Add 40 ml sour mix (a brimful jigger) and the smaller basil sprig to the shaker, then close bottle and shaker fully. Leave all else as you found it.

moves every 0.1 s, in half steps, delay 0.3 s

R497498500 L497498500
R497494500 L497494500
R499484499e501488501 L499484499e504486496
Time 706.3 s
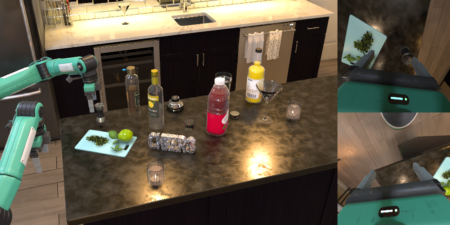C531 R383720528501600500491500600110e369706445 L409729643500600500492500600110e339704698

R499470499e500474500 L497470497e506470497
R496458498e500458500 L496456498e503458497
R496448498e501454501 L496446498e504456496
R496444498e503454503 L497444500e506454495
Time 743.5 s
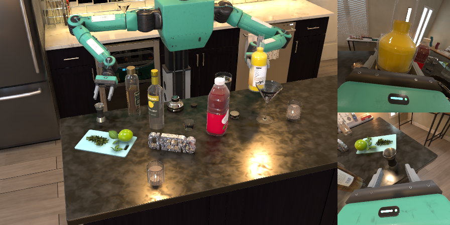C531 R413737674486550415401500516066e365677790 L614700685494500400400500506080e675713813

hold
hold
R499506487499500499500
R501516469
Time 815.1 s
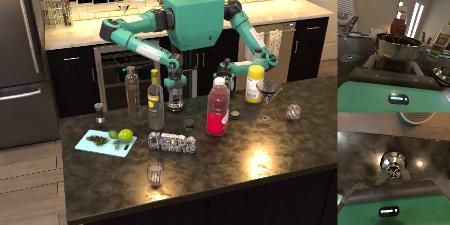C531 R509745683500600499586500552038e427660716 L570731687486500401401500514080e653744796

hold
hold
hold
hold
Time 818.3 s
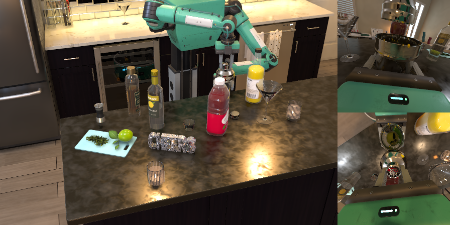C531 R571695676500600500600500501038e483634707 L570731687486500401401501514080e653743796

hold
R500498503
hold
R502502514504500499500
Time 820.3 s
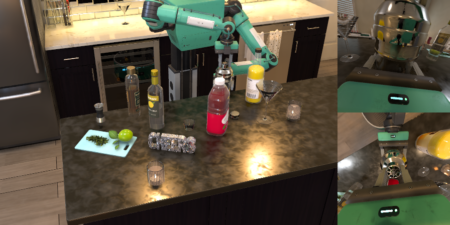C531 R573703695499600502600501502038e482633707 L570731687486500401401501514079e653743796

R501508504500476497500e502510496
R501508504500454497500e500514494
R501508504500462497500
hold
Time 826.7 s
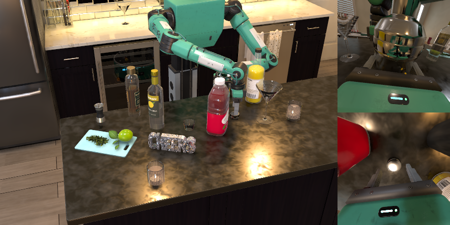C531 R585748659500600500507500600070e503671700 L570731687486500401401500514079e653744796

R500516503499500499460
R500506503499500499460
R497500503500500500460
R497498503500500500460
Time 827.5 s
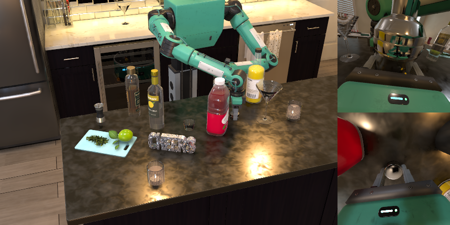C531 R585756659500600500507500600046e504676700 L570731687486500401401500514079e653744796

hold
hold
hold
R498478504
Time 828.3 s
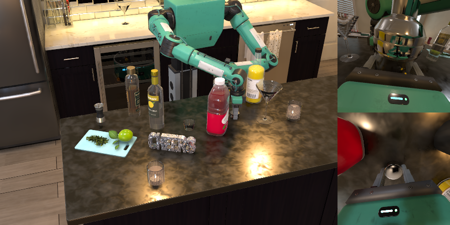C531 R585754659500600500507500600046e504676700 L570731687486500401401500514079e653744796

R508376514500502500500e504438507
R509378519e507440510
R511378523
R514386539
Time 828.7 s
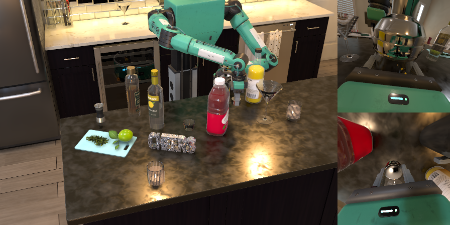C531 R586729661501600500508500600046e501662701 L570731687486500401401500514079e653744796

R519398556
R524420576e509452516
R525434591
R512442598
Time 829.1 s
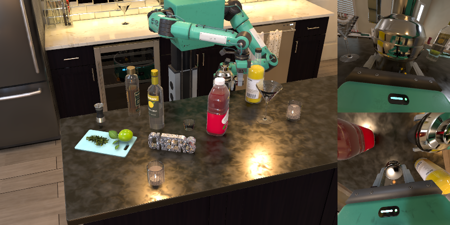C531 R588708666501600500508500600046e501652702 L570731687486500401401500514079e653744796

R498446595500498500500
R490470575e487476507
R491498552e494490503
R495510527
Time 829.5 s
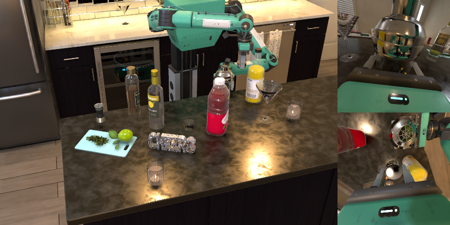C531 R592694687501600499508501600046e500640706 L570731687486500401401500514079e653744796

hold
R499500501
hold
hold
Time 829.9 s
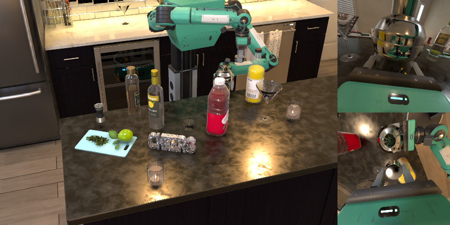C531 R591694694500600500507500600046e498639706 L570731687486500401401500514079e653744796

hold
hold
R473506506501500510500
R447516508502500520500
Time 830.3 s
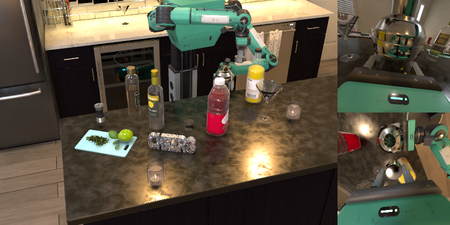C531 R591694694501600500507500600046e498639706 L570731687486500401401500514079e653744796

R435518509502500526500
R436518508502500523500
R450518508501500516500e485500498
R463518507e483502497
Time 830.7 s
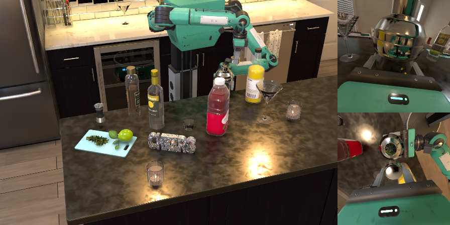C531 R584696695492600501507500600046e496639706 L570731687486500401401500514079e653744796

R472512505e480504497
R476508503501500499500e479508495
R486504502499500490500e473508495
R493504504498500483500e462510494
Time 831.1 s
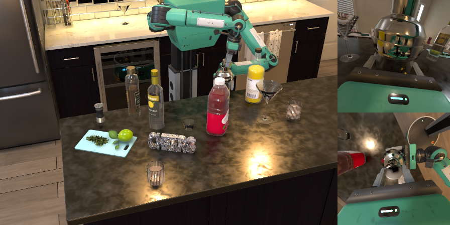C531 R574701696482598501507500600046e491639705 L570731687486500401401500514079e653744796

R496506504499500482500
R497508503500500486500
R499506501500500492500
R500502503
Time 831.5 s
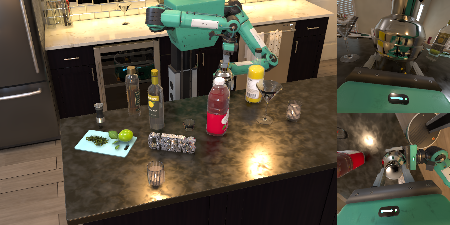C531 R572702696491600500507500600046e486640705 L570731687486500401401501514079e653743796

hold
hold
R500504503500500497500
R501512501500500494500
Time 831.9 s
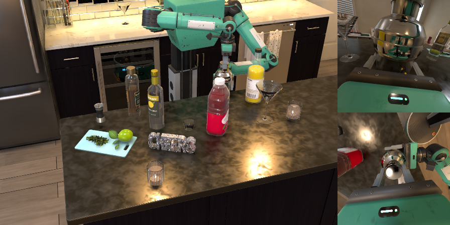C531 R573703696497600500507500600046e481641704 L570731687486500401401501514079e653743796

R499516501499500496500
R499518501
R500518503
R500518503
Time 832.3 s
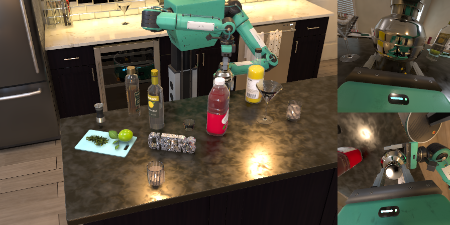C531 R573705695500600500507500600046e480643703 L570731687486500401401501514079e653743796

R499520501
hold
hold
R499508501
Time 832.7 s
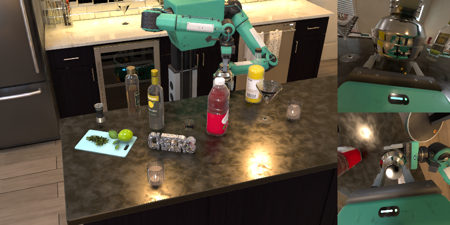C531 R573706695500600500507500600046e480644703 L570731687486500401401501514079e653743796

R497498503
R497496503
R497494503
hold
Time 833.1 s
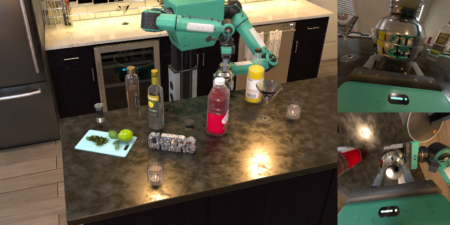C531 R573706695500600500507500600046e480644703 L570731687486500401401501514079e653744796

hold
R498498504500500500524 L501498504499500501531
R499498501 L501500501
hold
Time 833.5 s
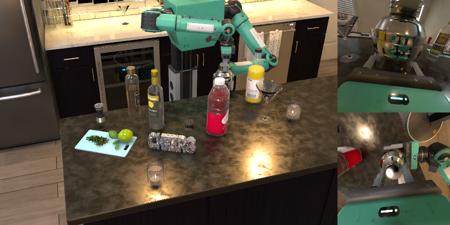C531 R573706695500600500507500600046e480644703 L570731687486500401401501514079e653744796

L500500506
R501488501e508490503 L503498527
R500474503 L508498555
R501456504 L510498589
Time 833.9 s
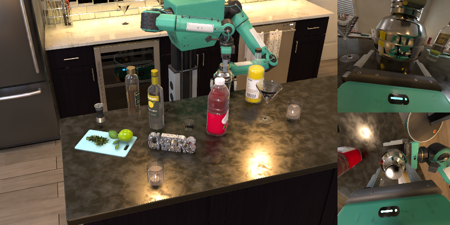C531 R573706695500600500507500600070e480644703 L570731687486500401401501514110e653744796

R500448506 L513500611e537506564
R501450504 L514498600e533504559
R498454507 L510498575
R488450528 L506500562
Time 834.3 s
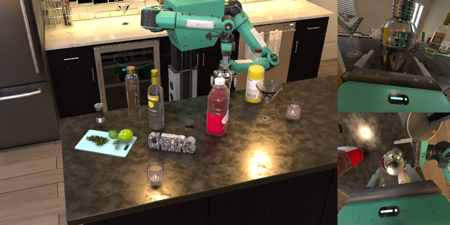C531 R573698695500600500507500600070e480640704 L572731703486500401401500514110e658746806

R476438553 L507498557
R468436574e474460519 L503498538
R468440580e475460520 L499498517
R474456563
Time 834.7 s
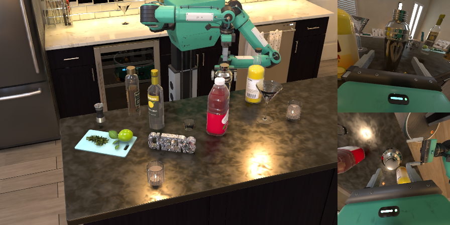C531 R572690699500600500507500600070e479637706 L575732716486500401401500514110e662746814

R482474539
R491488517
hold
hold
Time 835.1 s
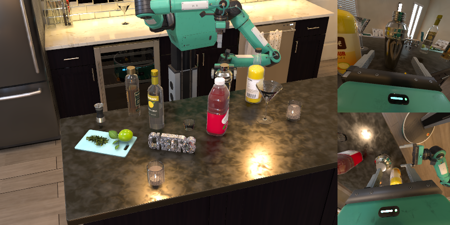C531 R565678713500600500507500600070e472629710 L575731720486500401401500514110e663747818

hold
hold
hold
L497498503
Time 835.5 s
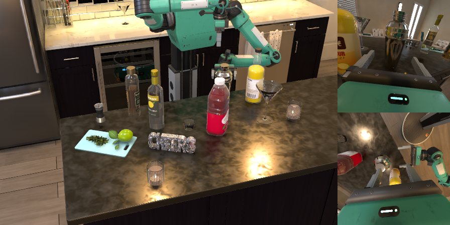C531 R565678714500600500507500600070e472629710 L575732719486500401401500514110e663747817

L496498501
hold
hold
hold
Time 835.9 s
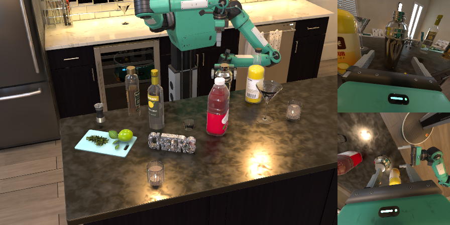C531 R565678714500600500507500600070e472629710 L575731719486500401401500514110e663747817

hold
hold
hold
hold
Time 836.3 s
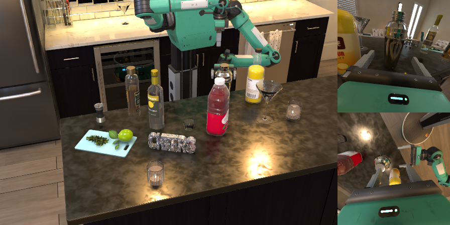C531 R565678714500600500507500600070e472629710 L574731719486500401401500514110e663747817

hold
hold
hold
hold
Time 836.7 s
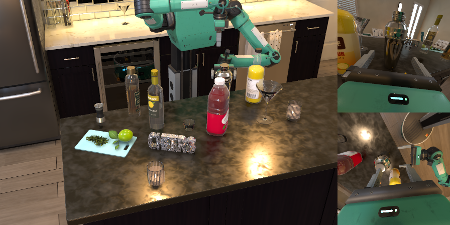C531 R565678714500600500507500600070e472629710 L574731719486500401401500514110e663747817

hold
hold
hold
hold
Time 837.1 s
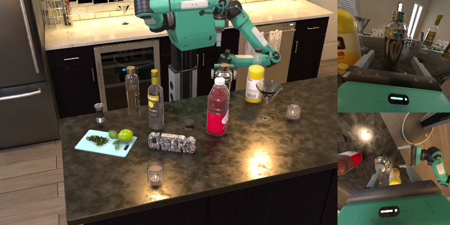C531 R565678714500600500507500600070e472629710 L574731719486500401401500514110e663747817

hold
hold
hold
hold
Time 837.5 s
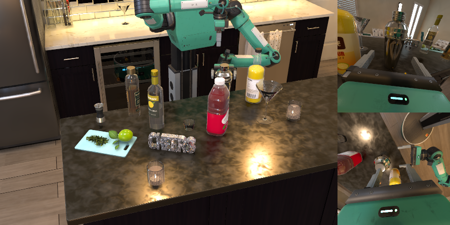C531 R565678714500600500507500600070e472629710 L574731719486500401401500514110e663747817

done
